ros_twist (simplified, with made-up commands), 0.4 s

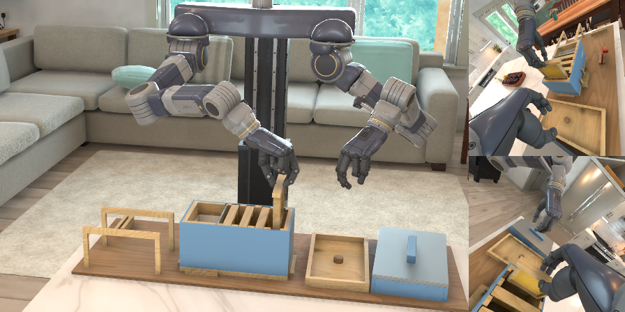R 535 126 231, 2 13 -99, -1 99 13, 15, tips 15 31 124, 24 61 125, 6 61 125, -10 43 56, -22 42 51. L 449 297 214, 0 0 -100, -71 70 0, 32, tips 15 -23 124, 24 -70 125, 7 -71 125, -10 -40 66, -22 -39 60. Base. Camera 2057 288 792, -94 -17 -31, -18 98 1

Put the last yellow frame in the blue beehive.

right_twist: {linear: {x: 0.000, y: 0.000, z: -0.148}, angular: {x: 0.14, y: -0.02, z: 0.01}}
right_gripper: {position: 0.000}
right_thumb: {thumb_x: 0.000, thumb_y: 0.000, thumb_z: 0.000}
right_index: {index_x: 0.000, index_y: 0.000, index_z: 0.000}
right_middle: {middle_x: 0.000, middle_y: 0.000, middle_z: 0.000}
right_ring: {ring_x: 0.000, ring_y: 0.000, ring_z: 0.000}
right_little: {little_x: 0.000, little_y: 0.000, little_z: 0.000}
left_twist: {linear: {x: 0.000, y: 0.000, z: 0.000}, angular: {x: 0.00, y: 0.00, z: 0.00}}
left_gripper: {position: 0.032}
left_thumb: {thumb_x: 0.000, thumb_y: 0.000, thumb_z: 0.000}
left_index: {index_x: 0.000, index_y: 0.000, index_z: 0.000}
left_middle: {middle_x: 0.000, middle_y: 0.000, middle_z: 0.000}
left_ring: {ring_x: 0.000, ring_y: 0.000, ring_z: 0.000}
left_little: {little_x: 0.000, little_y: 0.000, little_z: 0.000}
cmd_vel: {linear: {x: 0.000, y: 0.000}, angular: {z: 0.000}}
